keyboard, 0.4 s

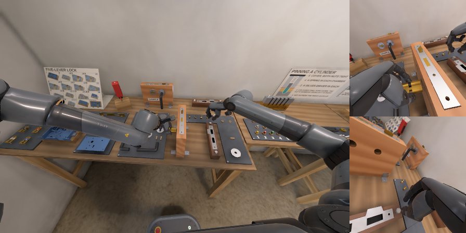R 231 520 507, 0 100 0, -66 0 75, 11, tips 17 33 124, 25 61 124, 6 61 125, -13 40 67. L -29 489 385, 37 93 -3, 13 -9 -99, 13, tips 17 -26 123, 25 -66 124, 6 -45 64, -14 -43 56. Base. Camera 614, 0 71 70, 100 0 0

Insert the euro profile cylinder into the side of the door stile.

L> d1 r1 s1 i5 l1 x13
